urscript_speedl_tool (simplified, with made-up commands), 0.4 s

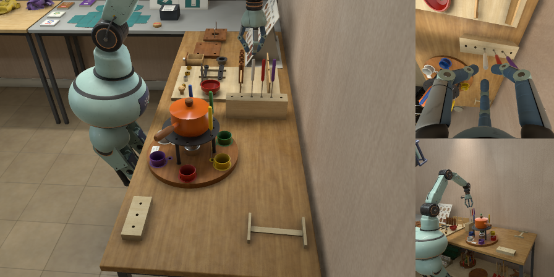R 155 595 1301, 1 99 -10, 90 -5 -44, 27, tips 0 -22 147, 19 11 146, -18 11 147. Base. Camera 882, -2 62 79, 100 3 0

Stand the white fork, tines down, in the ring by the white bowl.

speedl(in_tool([-0.004, 0.008, 0.043, 0.05, 0.02, 0.01]), a=5)
rq_move(206)
set_thumb([0.000, 0.000, 0.000])
set_index([0.000, 0.000, 0.000])
set_middle([0.000, 0.000, 0.000])
set_base([0.000, 0.000, 0.000])
